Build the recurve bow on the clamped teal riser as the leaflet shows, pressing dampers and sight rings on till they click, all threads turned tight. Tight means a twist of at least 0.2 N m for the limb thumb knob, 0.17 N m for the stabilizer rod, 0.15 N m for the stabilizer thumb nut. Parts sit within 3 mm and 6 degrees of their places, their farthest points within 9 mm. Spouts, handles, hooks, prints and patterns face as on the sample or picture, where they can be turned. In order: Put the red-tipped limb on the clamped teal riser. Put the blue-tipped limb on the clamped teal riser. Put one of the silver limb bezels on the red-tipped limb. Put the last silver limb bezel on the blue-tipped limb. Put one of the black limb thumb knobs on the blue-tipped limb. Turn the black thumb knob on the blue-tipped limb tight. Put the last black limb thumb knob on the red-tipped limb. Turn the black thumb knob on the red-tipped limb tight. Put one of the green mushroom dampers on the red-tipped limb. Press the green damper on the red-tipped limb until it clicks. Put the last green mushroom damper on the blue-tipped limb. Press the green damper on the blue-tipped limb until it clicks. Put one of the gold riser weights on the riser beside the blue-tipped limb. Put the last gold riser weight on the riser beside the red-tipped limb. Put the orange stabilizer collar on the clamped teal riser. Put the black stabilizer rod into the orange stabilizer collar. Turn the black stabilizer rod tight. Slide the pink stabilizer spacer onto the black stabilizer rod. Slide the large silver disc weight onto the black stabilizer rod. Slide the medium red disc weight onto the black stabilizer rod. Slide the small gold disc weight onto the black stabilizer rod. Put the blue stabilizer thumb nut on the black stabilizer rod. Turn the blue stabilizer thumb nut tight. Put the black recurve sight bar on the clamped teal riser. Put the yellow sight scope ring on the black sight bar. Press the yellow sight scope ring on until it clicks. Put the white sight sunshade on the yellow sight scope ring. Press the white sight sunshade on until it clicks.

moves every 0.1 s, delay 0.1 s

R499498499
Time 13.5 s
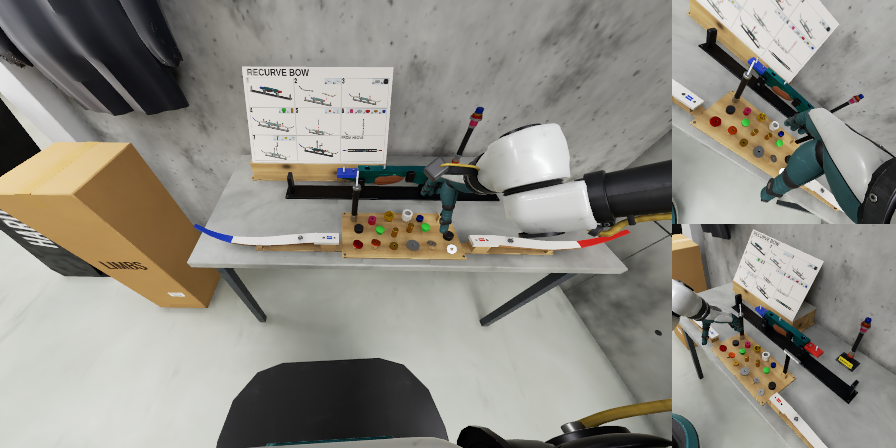C549 R554590339500600500495500600096t515488623i521606624m504606625r487607622l472604602e600497261 E497546

E490500
E464501
R498499500 E432502
E407503
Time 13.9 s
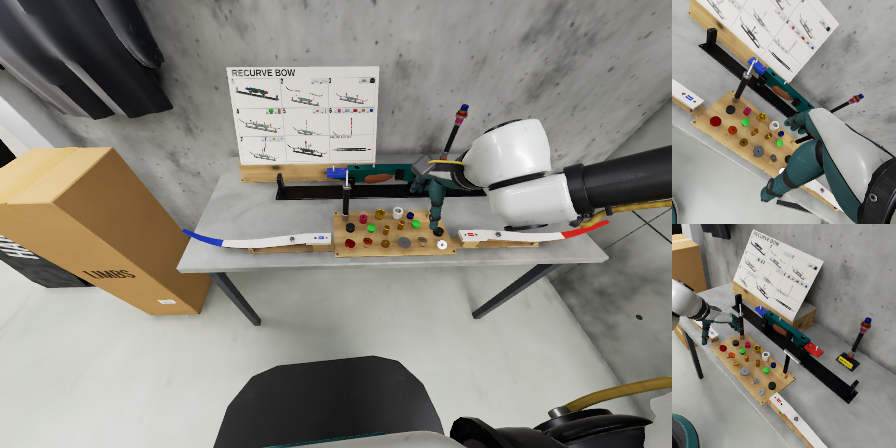C549 R545590343500600500487500599096t515488623i521606624m504606625r487607622l472604602e597498270 E493546

E398503
E411503
E441502
hold
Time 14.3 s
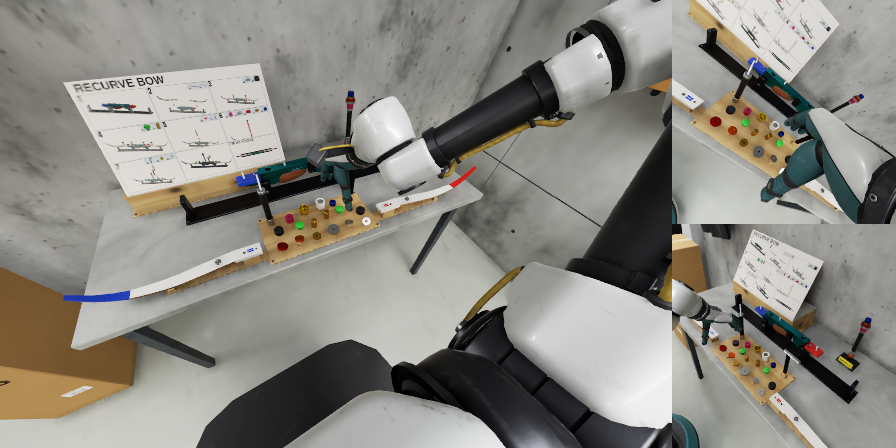C550 R497590352500600500449500586096t515488623i521606624m504606625r487607622l472604602e574497305 E469547

hold
hold
hold
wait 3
R500494498e504499500
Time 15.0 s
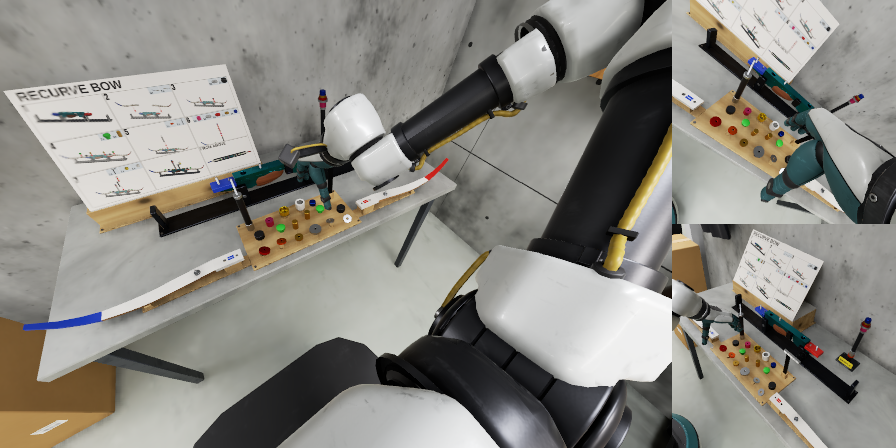C550 R489590352500600500443500582096t515488623i521606624m504606625r487607622l472604602e569497310 E466547

R500488498e503492499
R499480498e502484498
R499475498e501478497
R499471499e501475496
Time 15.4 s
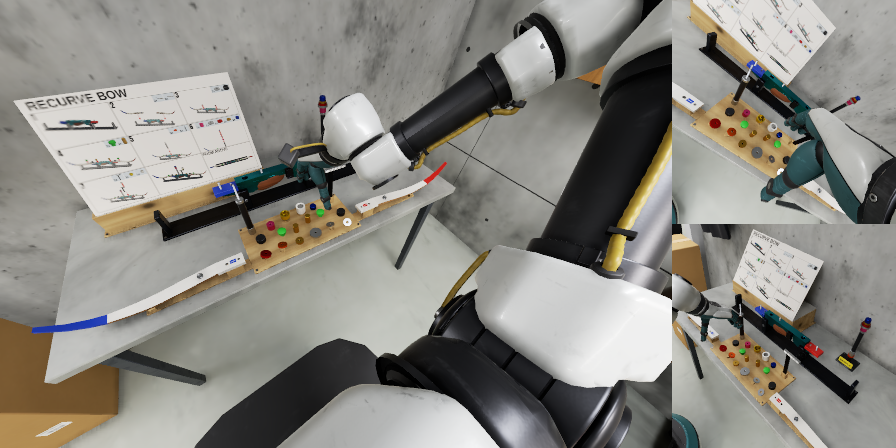C549 R488589353500600500443500582096t515488623i521606624m504606625r487607622l472604602e568498310 E466547

R499472499e501475497
R499477499e501478500
R499479499e501480501
R499479499e501480501
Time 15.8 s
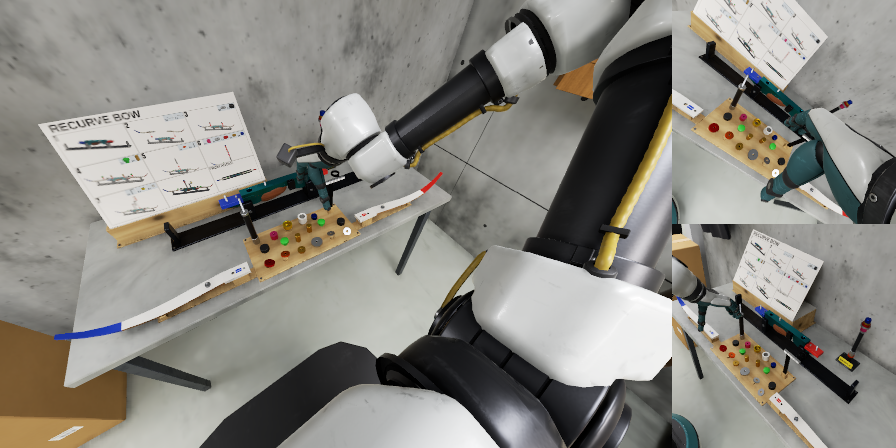C548 R487588355500600500443500582096t515488623i521606624m504606625r487607622l472604602e565496311 E466547

R499477499e501480500
R499478499e502480501
R499478499e502481502
R499478499e501480502
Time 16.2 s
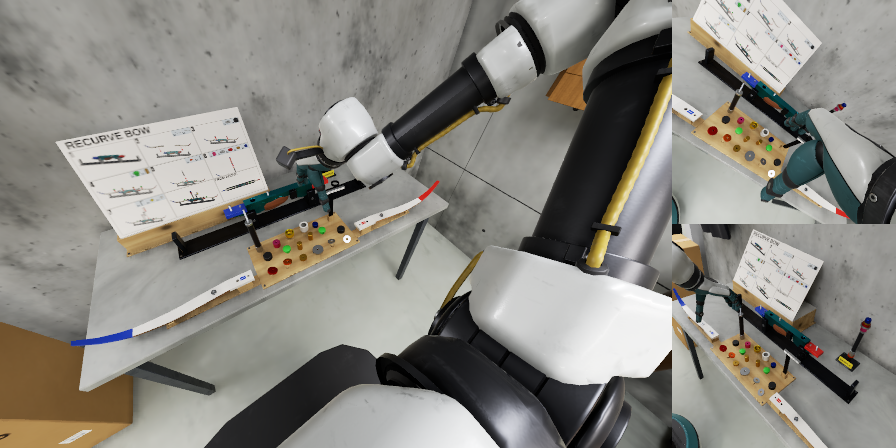C547 R486589357500600500443500582096t515488623i521606624m504606625r487607622l472604602e563496312 E466547

R499478499e501480502
R498482499e502483504
R498488499e502489506
hold
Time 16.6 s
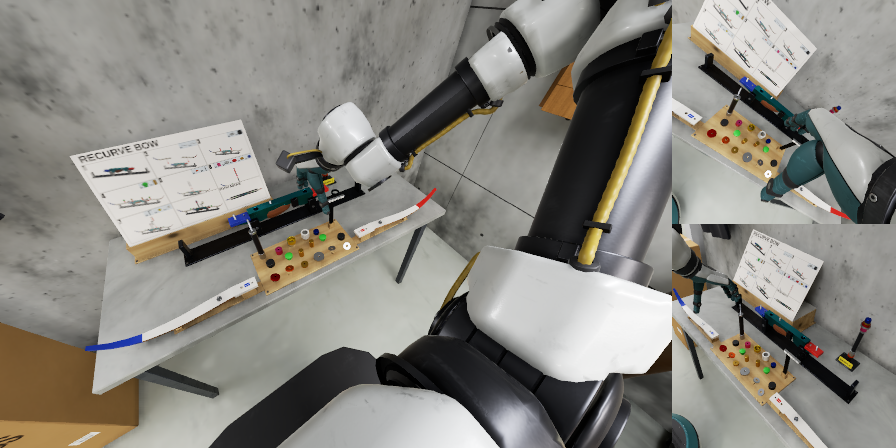C547 R485590358500600500443500582096t515488623i521606624m504606625r487607622l472604602e562496313 E466547

hold
hold
R499497499
hold
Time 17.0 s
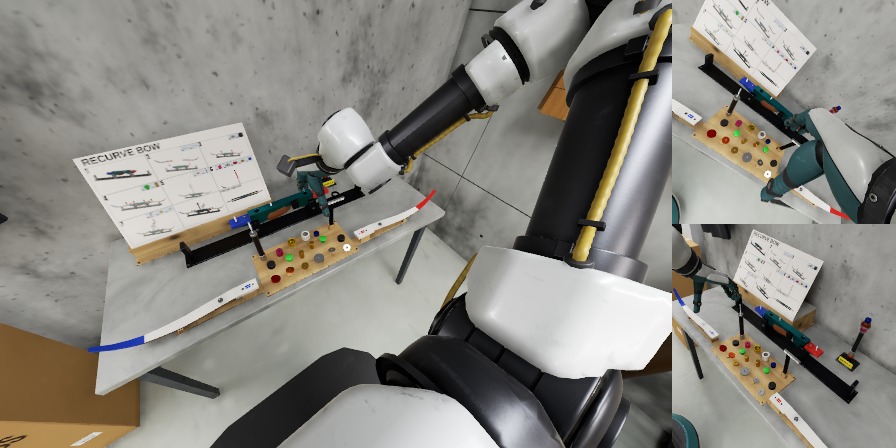C547 R485592358500600500443500582096t515488623i521606624m504606625r487607622l472604602e561496314 E466547

hold
hold
Ri501500500r500487501l500497502
Ri502500500m501500500r500460494l502476507
Ri502500500m502500500r502440468l506444494
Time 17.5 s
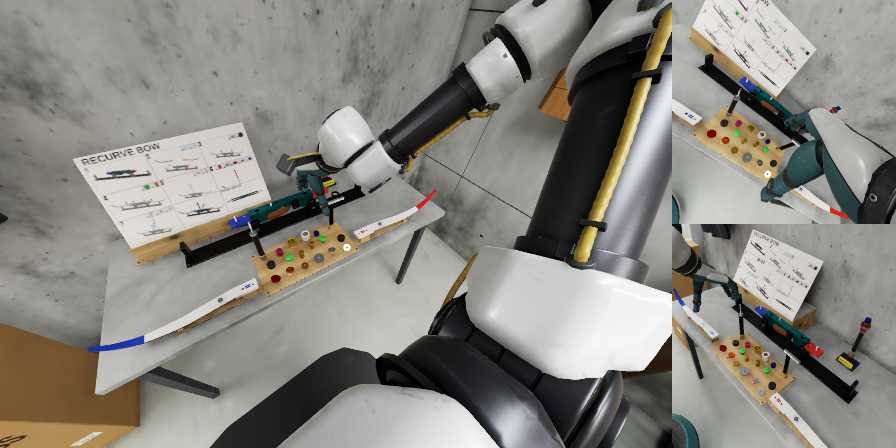C547 R485591358500600500443500582096t515488623i521606624m504606625r487603622l472604603e561496314 E466547

Rm502500500r503451451l507441464
Rr502478455l504465454
Rr501496477l501493469
Rl500501487
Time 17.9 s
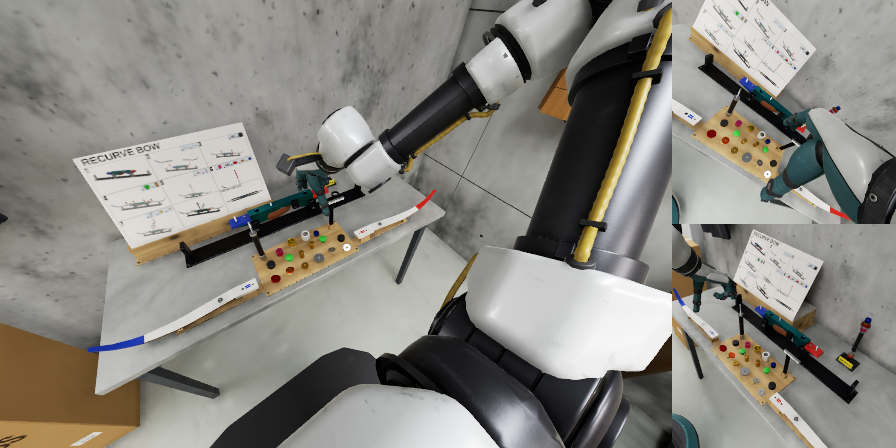C547 R485591358500600500443500582096t515488623i523606624m506606625r490540575l479538573e561496314 E466547

Rr500500498
B502496500
Rr500501499 B506487501
B512476503
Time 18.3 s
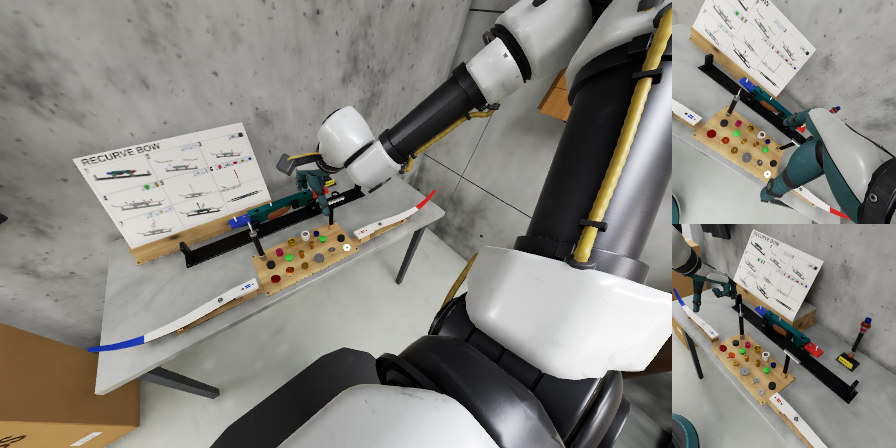C547 R485591358500600500443500582096t515488623i523606624m506606625r490540567l478539560e562496315 E466547

B518465504
B523456504
B526449505
B528445506
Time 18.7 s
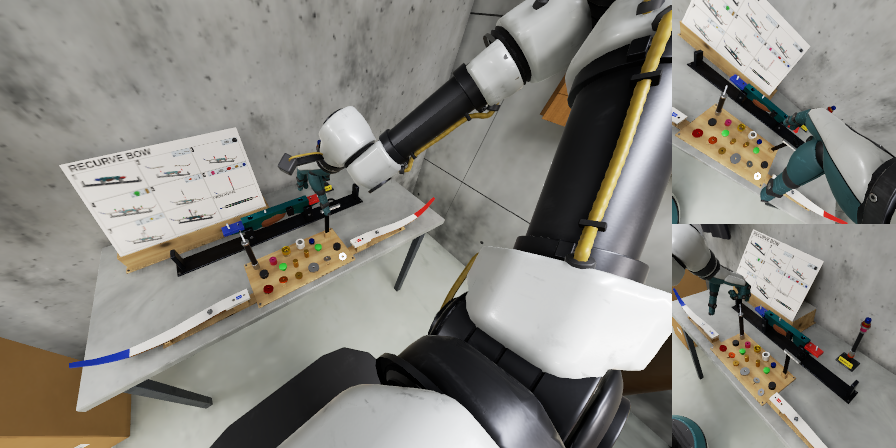C547 R486591359500600500443500582096t515488623i523606624m506606625r490540566l479539560e564497319 E466547

B528445506
B528446505
B526449505
B522455504
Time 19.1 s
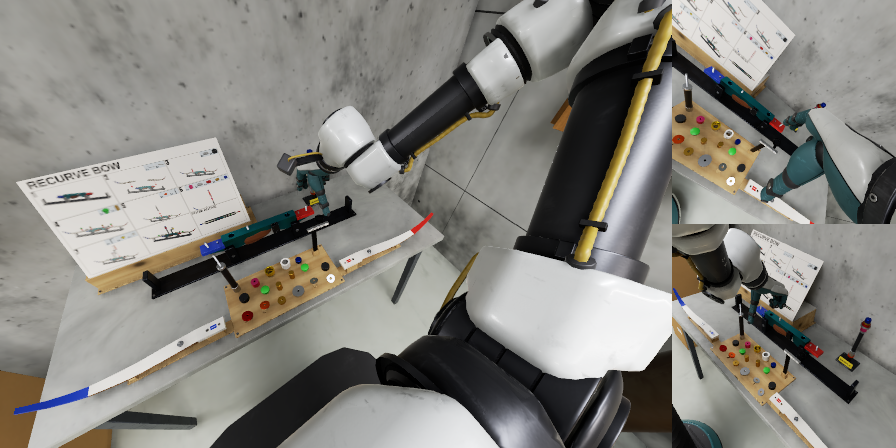C547 R485591358500600500443500582096t515488623i523606624m506606625r490540566l479539560e561496313 E466547

B518464504
B513474503
B508485502
hold
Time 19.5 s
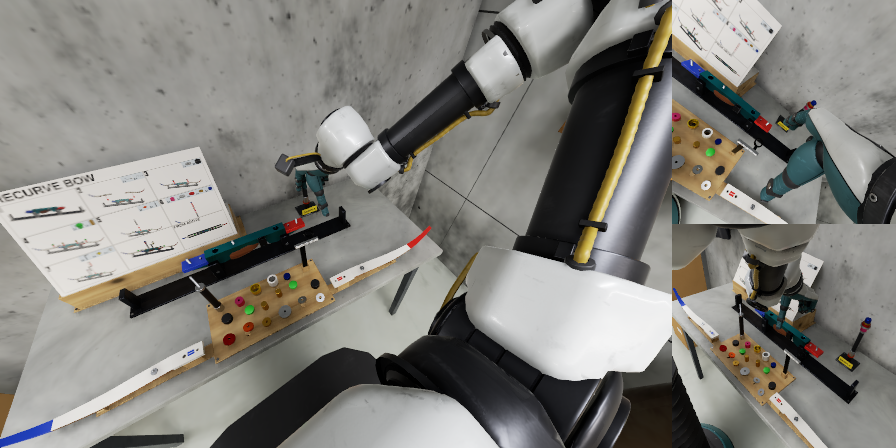C547 R484592357500600499443500582096t515488623i523606624m506606625r490540566l479539560e559495311 E466547

hold
hold
hold
hold
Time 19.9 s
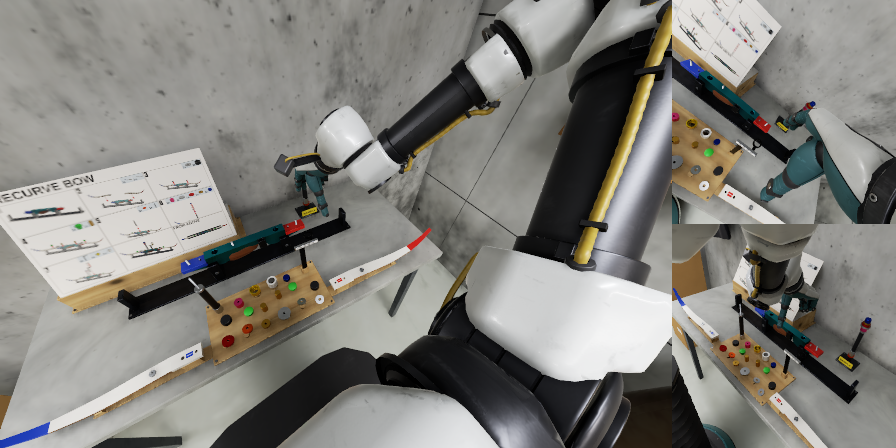C547 R485591357500600500443500582096t515488623i523606624m506606625r490540566l479539560e561495314 E466547

hold
hold
hold
hold
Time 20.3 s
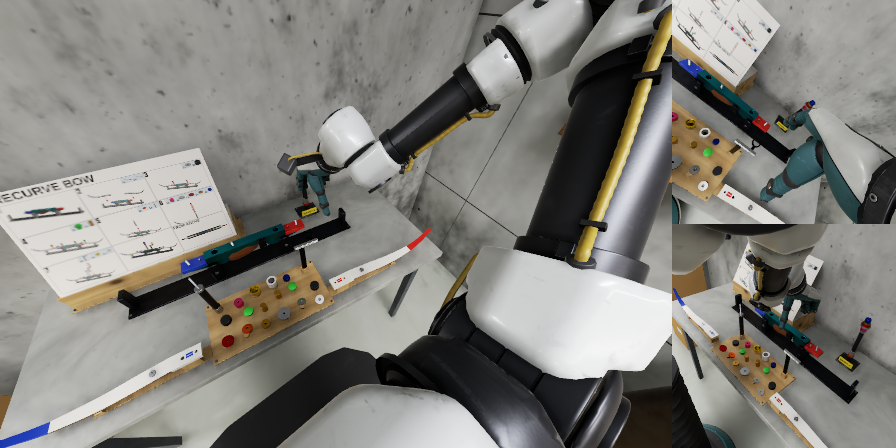C547 R485591358500600500443500582096t515488623i523606624m506606625r490540566l479539560e561496314 E466547

hold
hold
R500499500
R500499501
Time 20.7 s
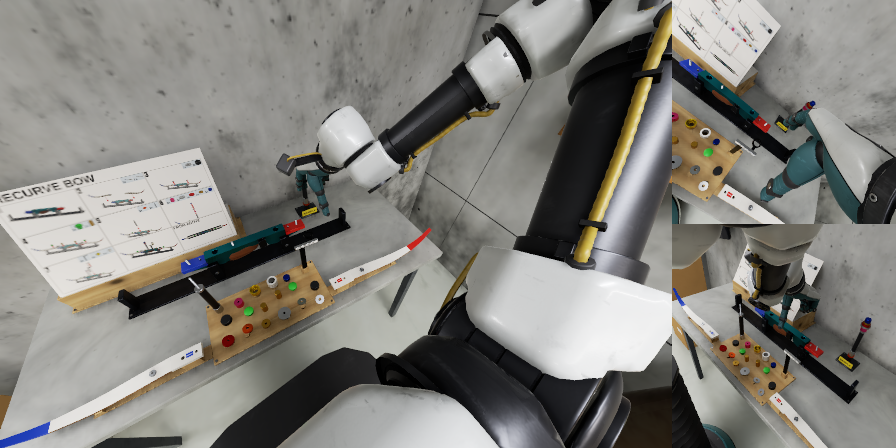C547 R485591358500600500443500582096t515488623i523606624m506606625r490540566l479539560e562496314 E466547

R501500502500500501500
R501500503
R503501505501499502500
R504501507501499502500
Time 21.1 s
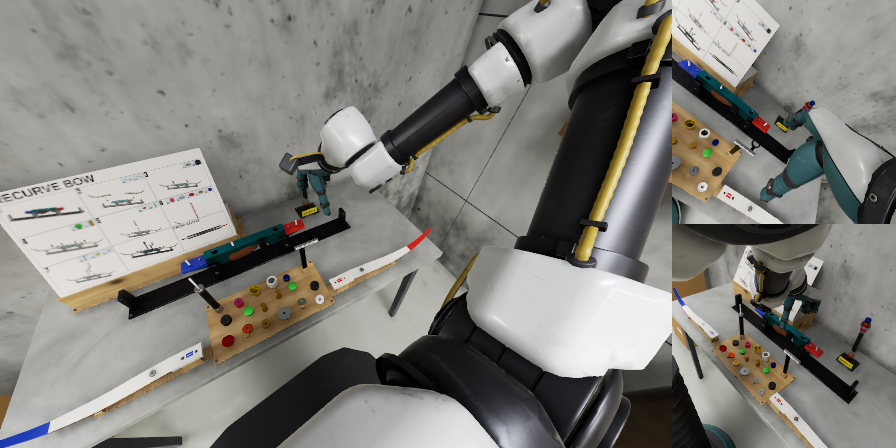C547 R486592359499600500443500582096t515488623i523606624m506606625r490540566l479539560e563498315 E466547

R505502508501499502500
R507503510501499503500
R508505511501499503500
R510507512501499503500
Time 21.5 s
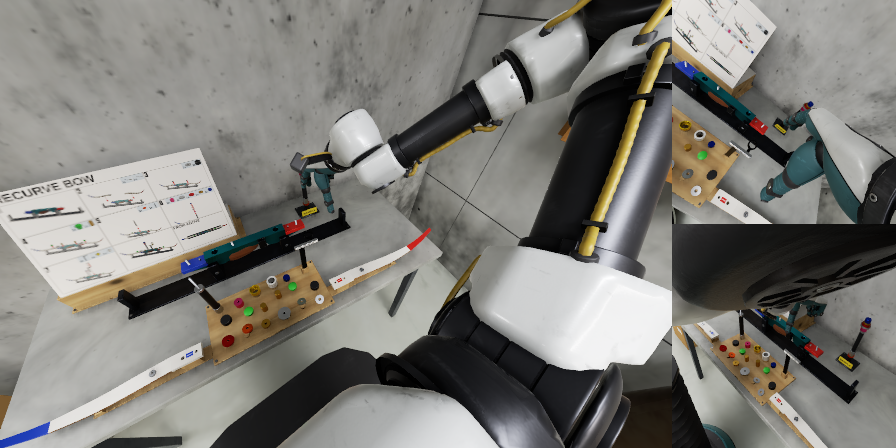C547 R488593363495600501442496581096t515488623i523606624m506606625r490540566l479539560e573508318 E466547

R512509512501499503500
R513512512501500503500
R515514513502500503500
R516516513502500503500
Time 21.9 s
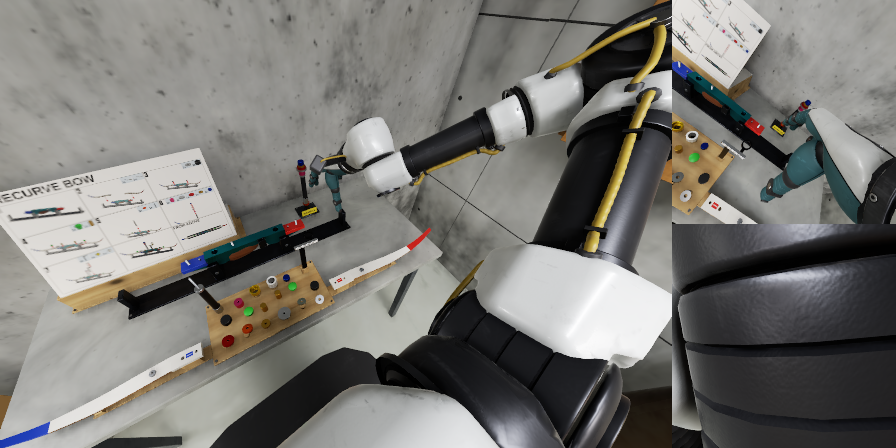C547 R494598369490600502442492581096t515488623i523606624m506606625r490540566l479539560e583522319 E466547

R518519512
R519522511501501502500
R519526510501502502500
R520528508501502502500
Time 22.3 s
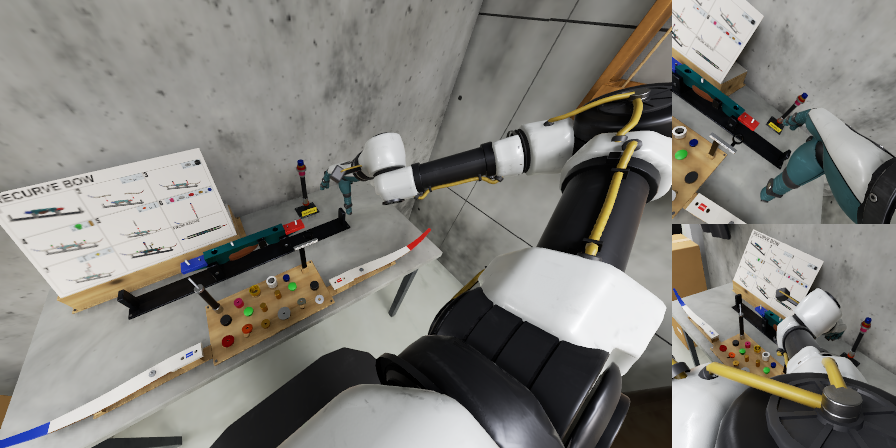C547 R500605374487599504442489581096t515488623i523606624m506606625r490540566l479539560e590535317 E466547

R520530505500502501500
R520533503500502501500
R519535500499502500500
R518537498499502500500e509551479
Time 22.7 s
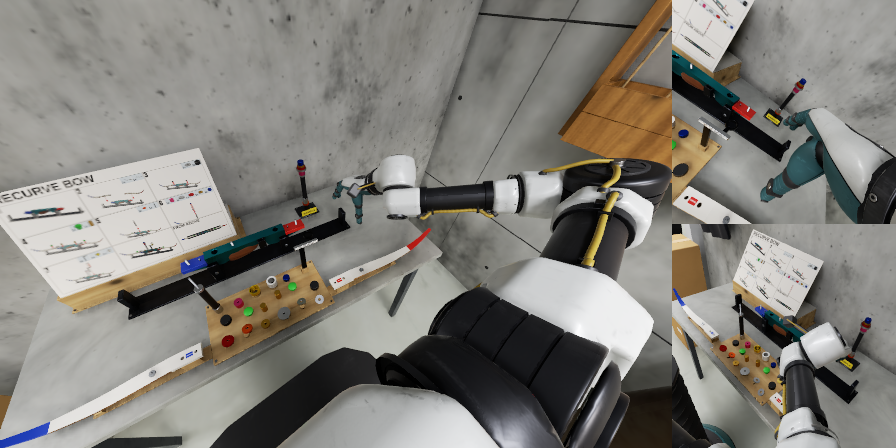C547 R509618376485599505445488582096t515488623i523606624m506606625r490540566l479539560e597556312 E466547

R517538495499502500500e506551476
R515538493498502500500e503548475
R514537490498502499500
R512536489498502499500
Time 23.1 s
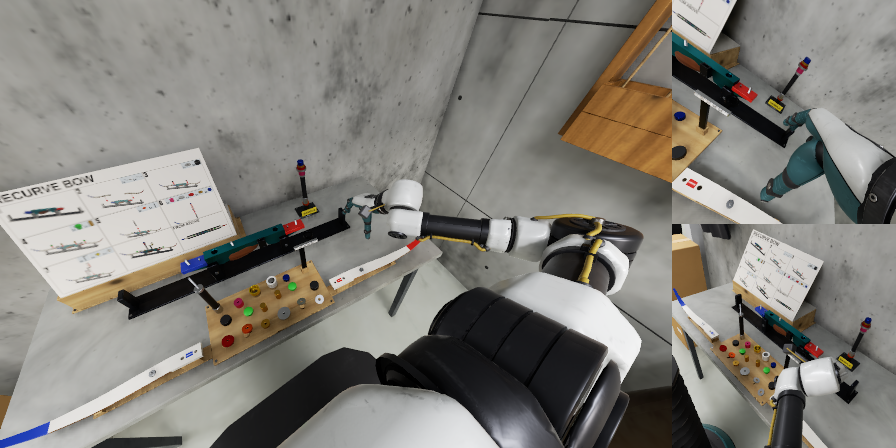C547 R517634375484599503447489584096t515488623i523606624m506606625r490540566l479539560e599576303 E466547

R510535487497502499500
R508533487497502499500
R507530486497502499500
R506528486497502499500
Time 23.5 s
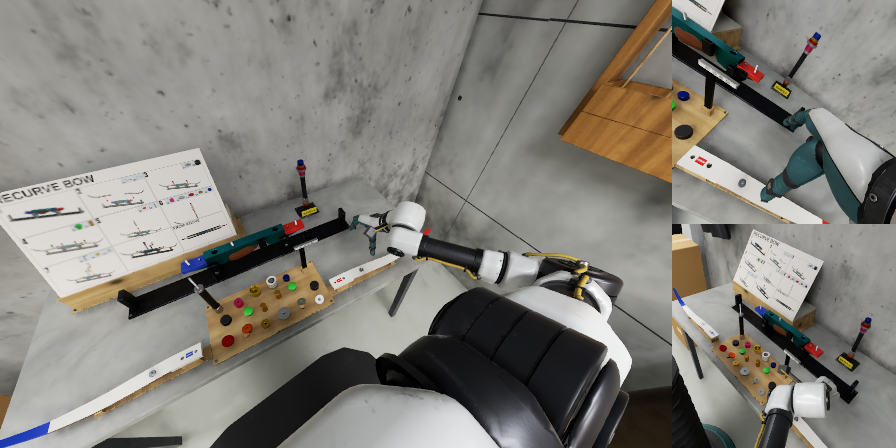C547 R521649370486599500449493586096t515488623i523606624m506606625r490540566l479539560e598591293 E466547

R505525486497501499500
R503521487497501499500
R502517489497501499500
R501513492498501499500
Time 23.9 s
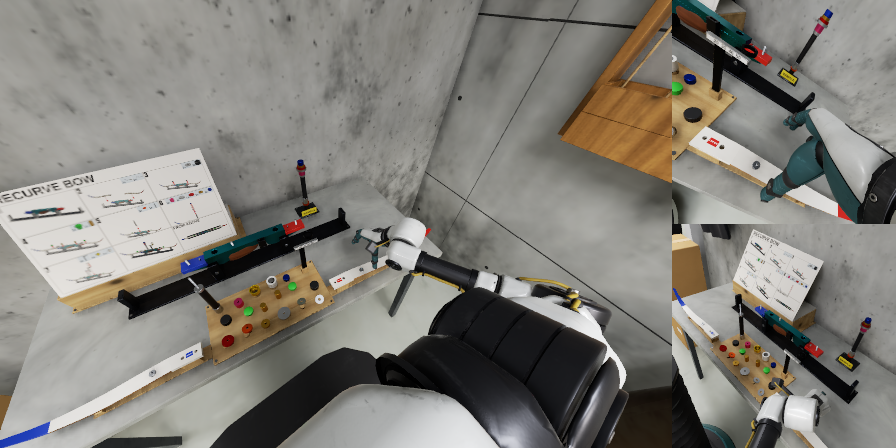C547 R524660364487599496451497587096t515488623i523606624m506606625r490540566l479539560e596600286 E466547

R500508494
R499504496
R499501498
hold
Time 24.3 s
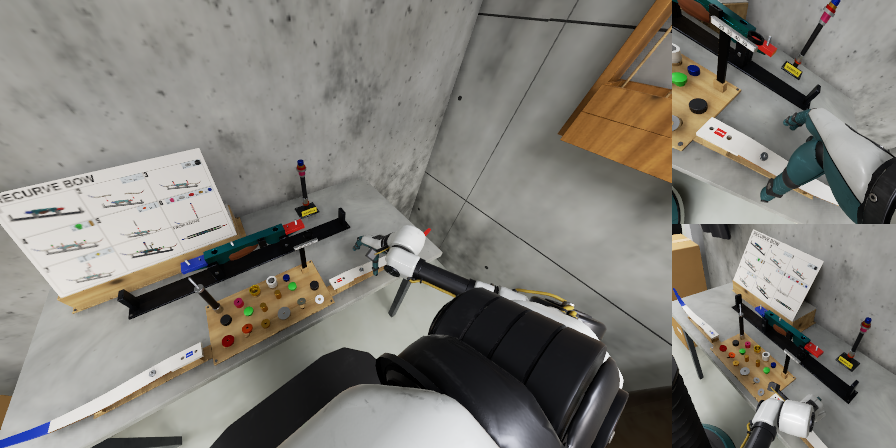C547 R525665362487599494452499588096t515488623i523606624m506606625r490540566l479539560e594604282 E466547

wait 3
R498498500
hold
R498498500
R498498500
hold
hold
R501502501t500504501i500494501m500495500
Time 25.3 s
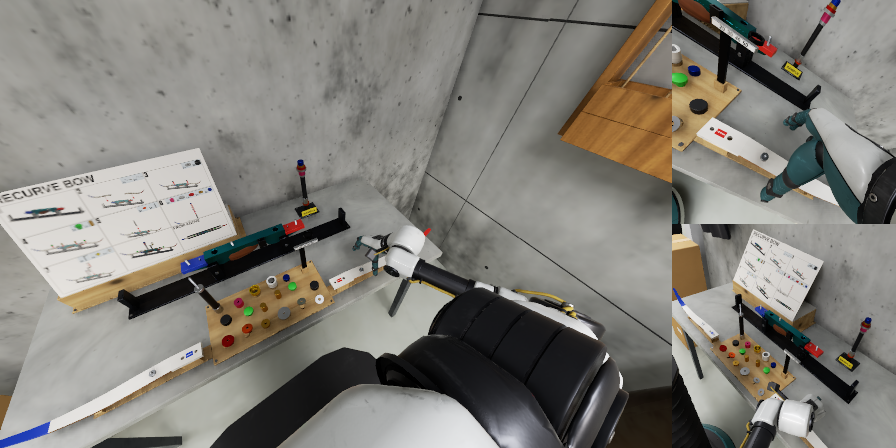C547 R524664362487599494452499588096t515488623i523606624m506606625r490540566l479539560e594604282 E466547

R503505502499501500500t500512501i500485501m500488500
R504507502t500512501i500486501m500488500
R505507502t500513500i501489500m500488500
R506508502500500499500t500512500i501489500m500488500
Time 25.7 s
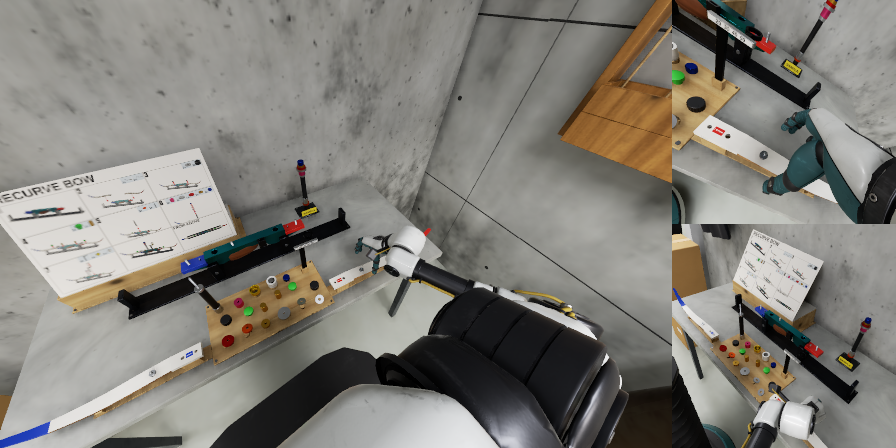C547 R526666362487599493452500588081t515498624i523592626m506596625r490540566l479539560e594604282 E466547

R506508503t500512500i500491500m500488500
R505508503t500506500i500499500m500498500r500500499l500500499
R504508503t500503500i500498500m500496500
R504509502t500505500i500496500
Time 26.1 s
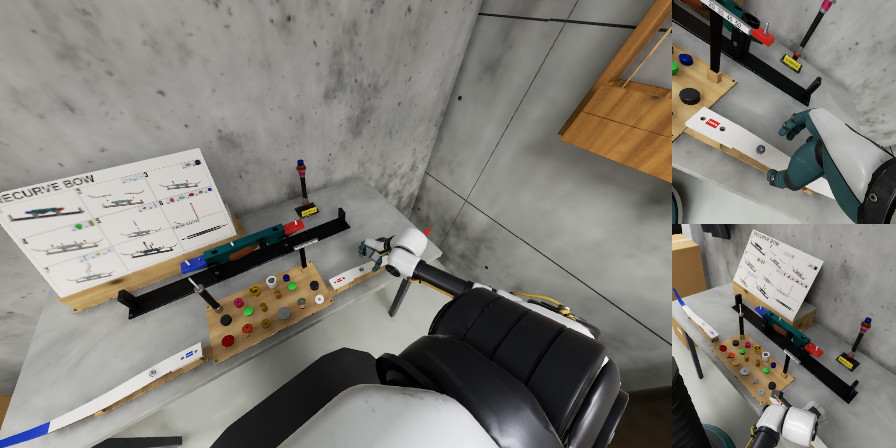C547 R528670363488599493452500588056t515512624i524582626m506583625r490540566l478539560e593605282 E466547

R503510502t500513499i499491499m500492499r500500497l501501498
R502514501t500503500i500498500m500498500r500500501l501500500
R501517501t500496500i500503500m500501500
R501516500r500500502l500500501
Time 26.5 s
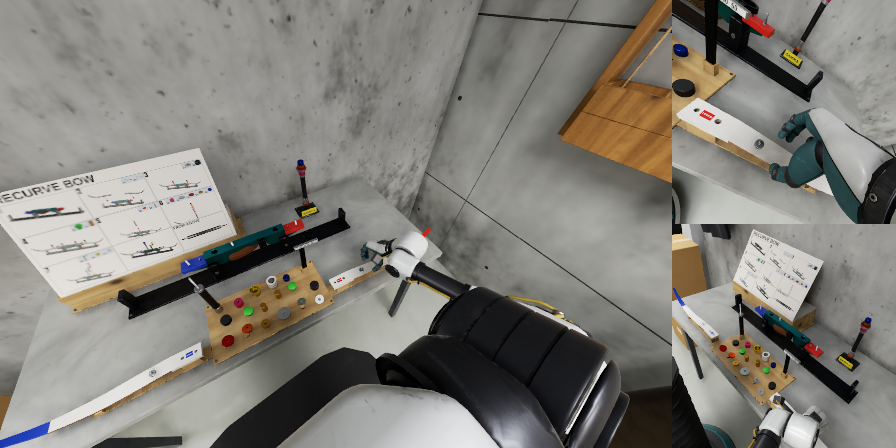C547 R530675364488599493452500588042t515520624i523576625m506578625r490540564l479539558e590609281 E466547

R500512500
R499506500
hold
hold
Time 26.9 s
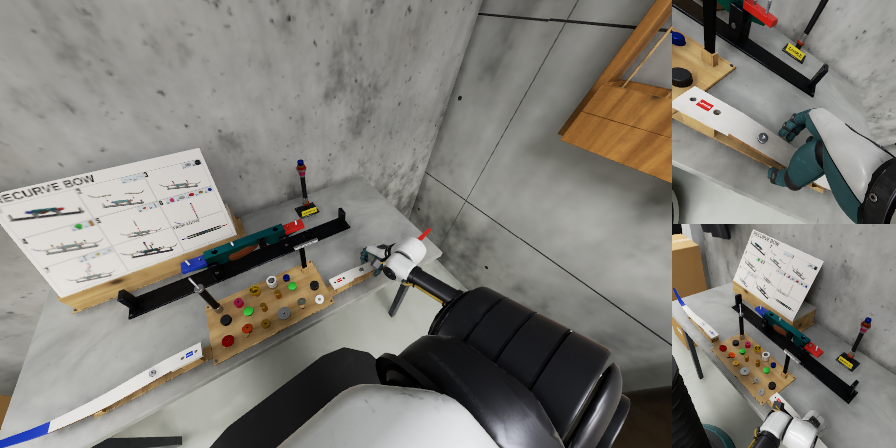C547 R531681364488599493452500588052t515513624i524580625m506580625r490540566l479539559e587613279 E466547

Rt500507500i500494500m500494500
Rt500513500i500488500m500488500
Rt500512500i500488500m500488500
Rt500504499i500498499m500499499r500500499
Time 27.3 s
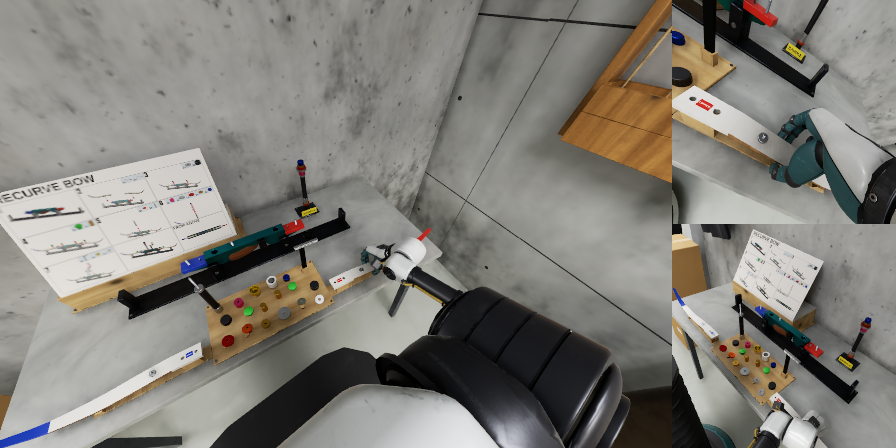C547 R531681364488599493452500588036t515522625i524572626m506572625r490540566l479539559e587613279 E466547

Rt501511497i499498498m500498498r500500497l500500498
Rt502519495i499494498m500494497
R499498500t502519495i499491498m500492497r500500497l501500497
R499493500t501518495i499489498m500490497r500500497
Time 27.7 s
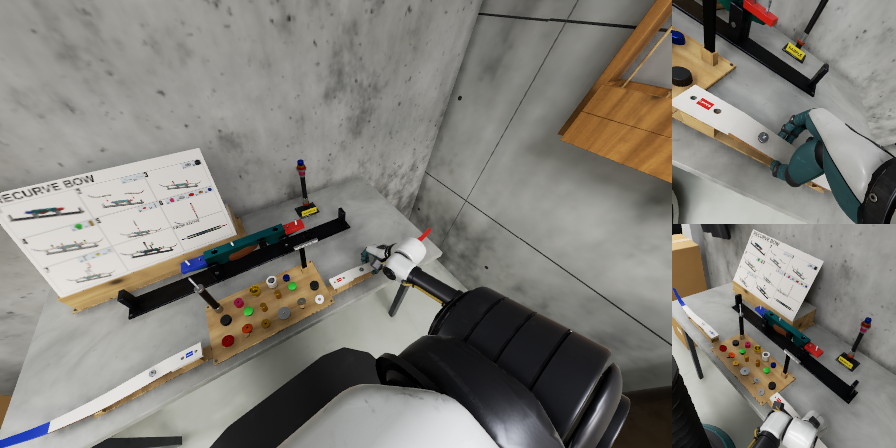C547 R531681364488599493453500588033t516524624i524572625m506572625r490540563l479539557e587613279 E466547

R498487501r500500497l501501498
R495480504r500500497l500501498
R491475510t501519495r500500497l500500498
R482475522500500499500l500500498
